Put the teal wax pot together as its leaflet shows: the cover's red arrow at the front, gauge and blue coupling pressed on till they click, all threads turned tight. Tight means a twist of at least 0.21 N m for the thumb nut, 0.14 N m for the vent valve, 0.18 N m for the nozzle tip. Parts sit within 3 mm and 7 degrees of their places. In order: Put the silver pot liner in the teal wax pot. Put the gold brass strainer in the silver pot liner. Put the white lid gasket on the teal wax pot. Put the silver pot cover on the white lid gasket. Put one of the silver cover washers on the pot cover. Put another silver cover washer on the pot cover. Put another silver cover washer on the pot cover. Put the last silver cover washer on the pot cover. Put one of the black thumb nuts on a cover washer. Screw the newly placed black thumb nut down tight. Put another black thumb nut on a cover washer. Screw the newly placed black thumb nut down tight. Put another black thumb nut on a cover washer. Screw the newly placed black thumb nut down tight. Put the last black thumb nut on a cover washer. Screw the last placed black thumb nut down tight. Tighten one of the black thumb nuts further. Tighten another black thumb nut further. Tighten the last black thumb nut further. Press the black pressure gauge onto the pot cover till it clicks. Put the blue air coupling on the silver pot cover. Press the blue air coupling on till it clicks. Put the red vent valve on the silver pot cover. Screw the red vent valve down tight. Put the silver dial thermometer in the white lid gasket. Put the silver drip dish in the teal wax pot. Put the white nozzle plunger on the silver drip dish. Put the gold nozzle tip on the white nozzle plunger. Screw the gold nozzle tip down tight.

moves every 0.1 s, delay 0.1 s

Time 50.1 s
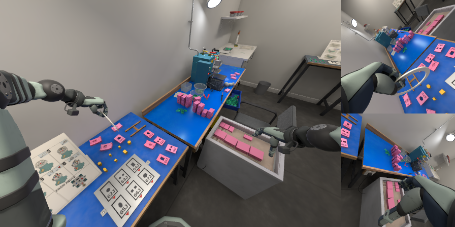C542 R598607316501600499492501600081t513490603i518589604m503590605r489590602e626564231 L420591344500600500443500418000t514463603i519456604m505460604r491463547e434516274

B451521520
B447523522
B443525523
B439526524
B438526525
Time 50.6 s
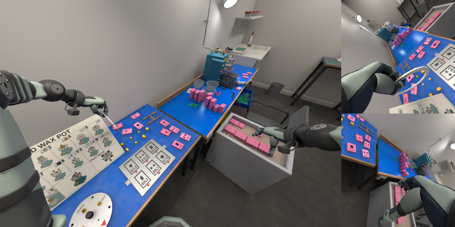C542 R598607316501600499492501600081t513490603i518589604m503590605r489590602e626564231 L420592344500600500443500418000t514463603i519456604m505460604r491463547e434516275

B436527526
B436528525
B436528525
B437527525
B438526525
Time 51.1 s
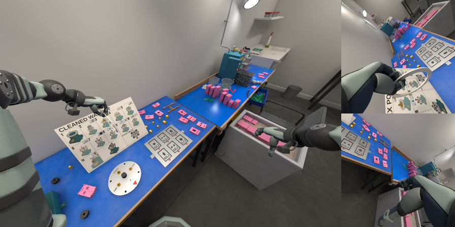C542 R598607316502600499492501600081t513490603i518589604m503590605r489590602e626564232 L420592345500600500443500418000t514462603i519456604m505460604r491463547e435517276

B441525524
B445524522
B449522521
B453520519
B459518517
